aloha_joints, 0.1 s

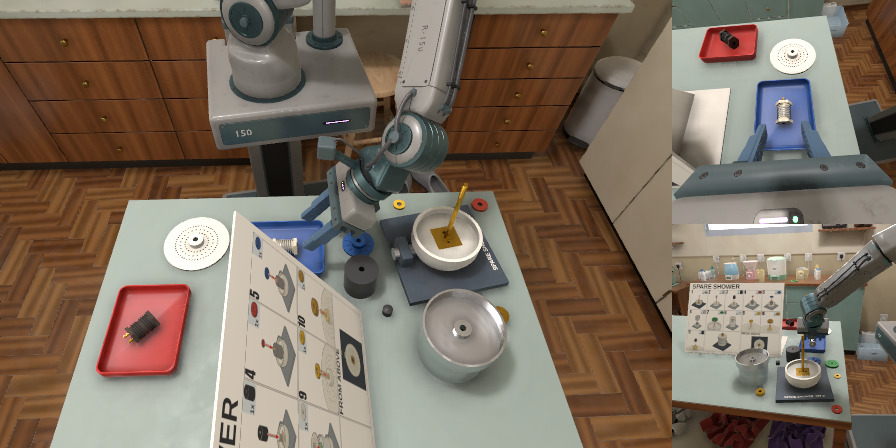R joints -62 49 -54 114 1 48 -69, 475 26 64, -6 -64 -77, -99 11 -1, 49. Torso joints 526. Base. Camera 892 -24 627, -59 13 -80, 20 98 1
[-1.084, 0.862, -0.938, 1.991, 0.020, 0.833, -1.210, 0.44, 0.526, 0.000, 0.000, 0.000]

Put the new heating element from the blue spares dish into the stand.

[-1.061, 0.887, -0.914, 1.969, 0.041, 0.849, -1.195, 0.44, 0.526, 0.000, 0.000, 0.000]
